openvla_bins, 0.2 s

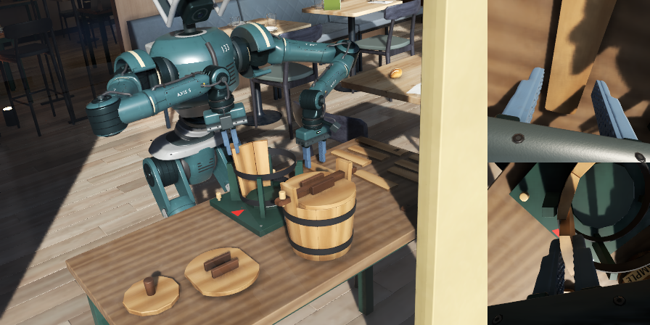R -30 -37 1479, 20 89 41, 97 -23 2, 11. L 231 -5 1727, 11 91 41, -81 32 -49, 52. Base. Camera 756, -11 -91 -41

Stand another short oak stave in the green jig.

130 142 134 128 129 129 0 129 135 131 128 128 128 120 128 128 128
